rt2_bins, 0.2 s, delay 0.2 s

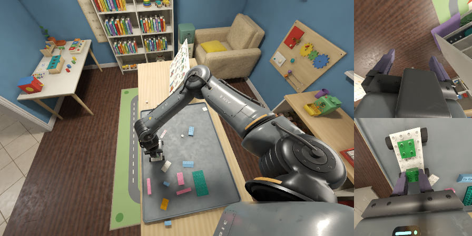R 439 -179 65, 0 0 -100, -74 -68 0, 30. L 207 611 97, 0 0 -100, 0 -100 0, 94. Base. Head -55 58. Camera 200 -57 833, 31 -44 -84, -82 -58 0

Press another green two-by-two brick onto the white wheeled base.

0 127 128 126 128 129 128 255 128 128 128 128 128 128 0 128 128 128 128 128
